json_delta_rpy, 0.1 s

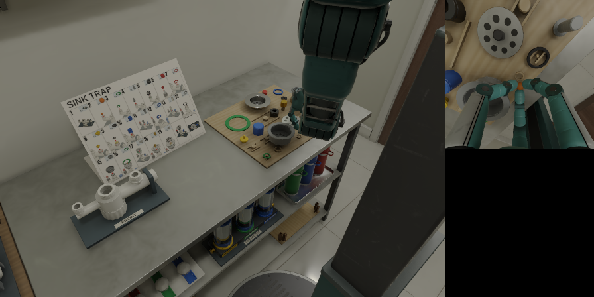R 361 -366 57, 0 0 -100, -99 -14 0, 10, tips 0 -13 152, 13 7 152, -10 6 152. Base. Camera -164 406 783, 58 -45 -68, -62 -78 -2

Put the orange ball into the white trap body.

{"arm": {"position": {"x": -3.8, "y": 12.3, "z": 13.8}, "grip": 0.00}}
